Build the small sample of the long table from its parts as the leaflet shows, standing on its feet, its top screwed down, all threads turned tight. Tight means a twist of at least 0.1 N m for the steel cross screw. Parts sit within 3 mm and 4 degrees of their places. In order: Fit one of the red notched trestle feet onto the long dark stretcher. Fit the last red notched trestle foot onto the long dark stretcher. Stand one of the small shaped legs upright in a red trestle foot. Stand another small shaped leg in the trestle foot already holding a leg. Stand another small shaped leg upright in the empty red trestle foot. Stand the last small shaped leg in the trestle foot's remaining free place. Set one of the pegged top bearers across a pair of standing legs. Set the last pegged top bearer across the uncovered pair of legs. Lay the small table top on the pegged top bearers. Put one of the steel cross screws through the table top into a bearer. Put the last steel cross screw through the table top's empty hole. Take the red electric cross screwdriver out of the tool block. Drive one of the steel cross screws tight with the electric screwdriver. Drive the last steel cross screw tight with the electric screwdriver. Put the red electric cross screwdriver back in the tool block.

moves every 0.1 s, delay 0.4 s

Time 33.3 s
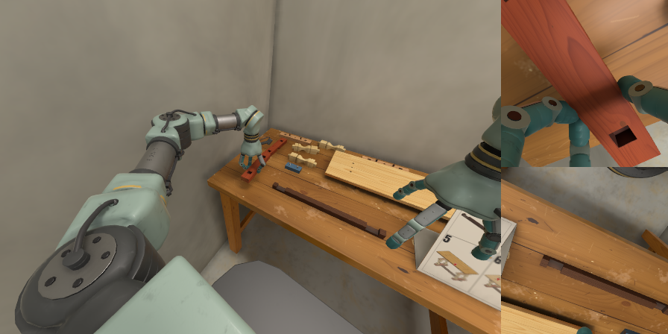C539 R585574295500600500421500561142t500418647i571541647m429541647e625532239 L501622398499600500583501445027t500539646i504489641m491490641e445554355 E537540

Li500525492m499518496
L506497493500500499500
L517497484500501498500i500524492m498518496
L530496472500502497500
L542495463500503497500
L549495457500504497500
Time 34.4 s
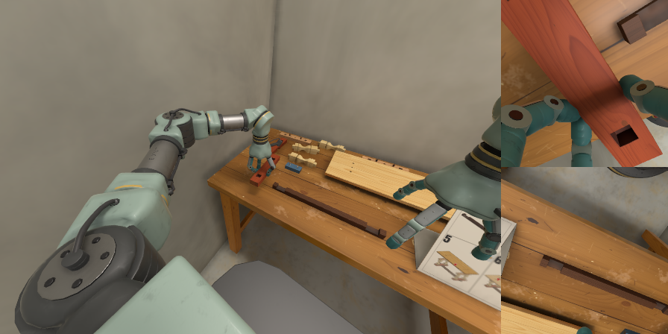C539 R585574295500600500421500561142t500418647i571541647m429541647e625532239 L517620384503600500581497441027t500540646i504491642m490491642e451555356 E537540

L506518493
L501511497
hold
hold
hold
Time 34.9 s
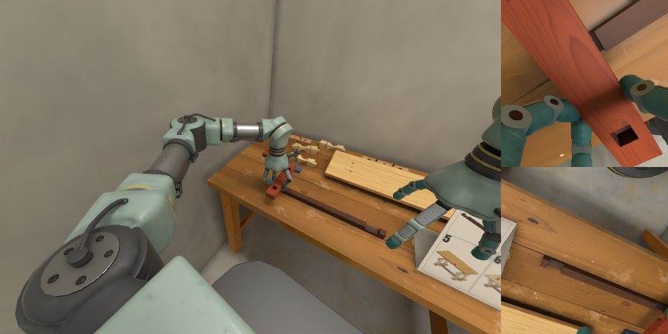C539 R585574295500600500421500561142t500418647i571541647m429541647e625532239 L527626375505600500580495440027t500540646i504491642m490491642e456559356 E537540

hold
L501500500497501499500t500466486i501524492m497518496
L502502501493501499500
L502504501492501499500
L502504501493500500500
L501504500
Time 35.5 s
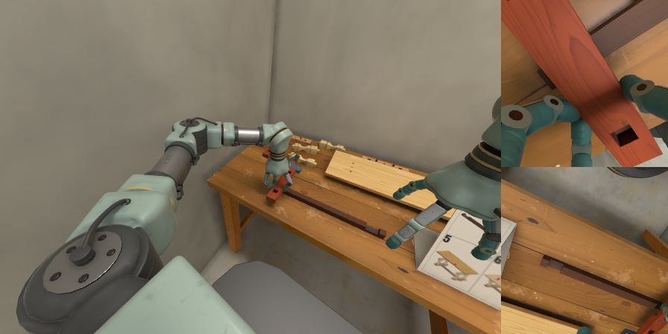C539 R585574295500600500421500561142t500418647i571541647m429541647e625532239 L528629375506600499580495440027t500540646i504491642m490491642e457560356 E537540

L500504499
L499503498
L499502498
L499500497
L498499497
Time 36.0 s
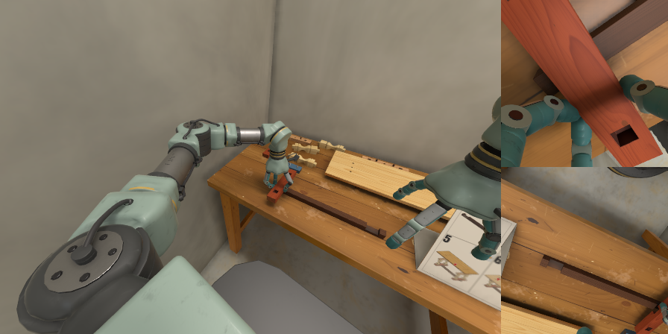C539 R585574295500600500421500561142t500418647i571541647m429541647e625532239 L528631375506599490579489440027t500540646i504491642m490491642e459562356 E537540

L498499497
L498500498
L499503498502500498500
L499506498504500497500
L499506498505500496500
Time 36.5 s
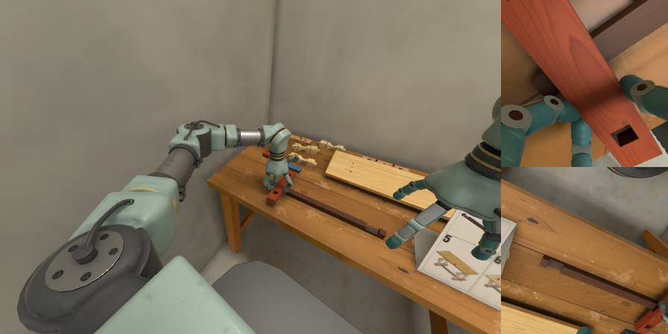C539 R585574295500600500421500561142t500418647i571541647m429541647e625532239 L528632375506599490580489440027t500540646i504491642m490491642e459563356 E537540

hold
L498501499
L497499500
L497499500
L499499500
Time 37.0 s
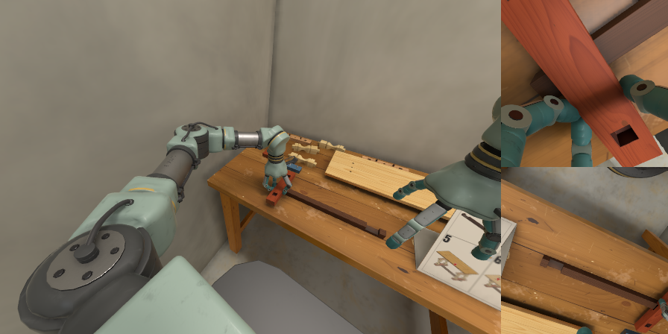C539 R585574295500600500421500561142t500418647i571541647m429541647e625532239 L528634375509599494579489440027t500540646i504491642m490491642e456564356 E537540

L500500499502500501500
L501501499503500502500
L501502498504500504500
L501502498505500504500
L501501498
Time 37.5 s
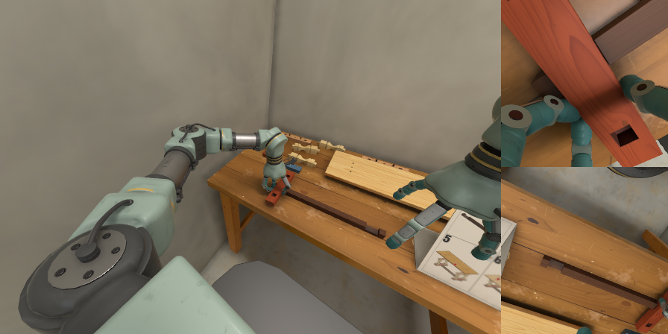C539 R585574295500600500421500561142t500418647i571541647m429541647e625532239 L527635375510599495579489440027t500540646i504491642m490491642e455565356 E537540

hold
hold
hold
L500499498
L500501498
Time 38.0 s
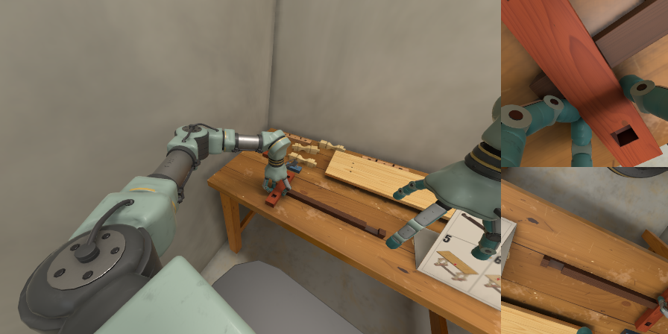C539 R585574295500600500421500561142t500418647i571541647m429541647e625532239 L527636375505600500579496439027t500540646i504491642m490491642e457564356 E537540

L500502498
L500503498t500473491i500517495m500511497
L500503499t500491498i499504499m500504499
Lt500501500i501500500m499500500
Lt500502500i503499500m498499500
L500502499499500501500
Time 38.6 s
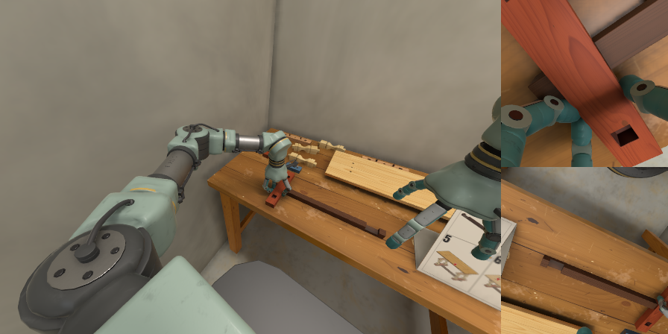C539 R585574295500600500421500561142t500418647i571541647m429541647e625532239 L528637375506600501580496440027t500540646i503490642m490491642e457565356 E537540

hold
Li504500502
L499496499i505500503
L499490499t500505500i512497504m494498501
L499481499t500507500i526490505m482492503
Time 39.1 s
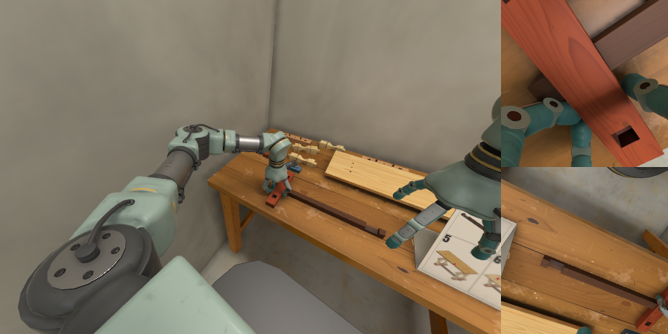C539 R585574295500600500421500561142t500418647i571541647m429541647e625532240 L528637376505600501580496439031t500543646i502489640m488489642e458565356 E537540

L500473498i533487504m482492504
L500471498t500500501i533488502
L500475498t500496500i514497501m494498502e502491501
L499483498t500493500i499503500m497499501
L499491499t500493500
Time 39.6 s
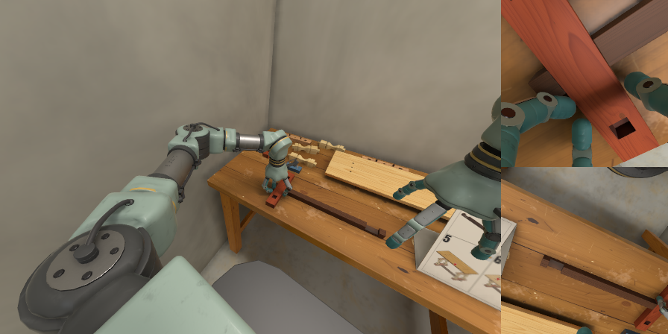C539 R585574295500600500421500561142t500418647i571541647m429541647e625532239 L527634375505600500580496439050t500548646i518484644m478485644e457562356 E537540

Lt500493500i495503500
Li497501500m499500500
hold
hold
R494484487500492500500
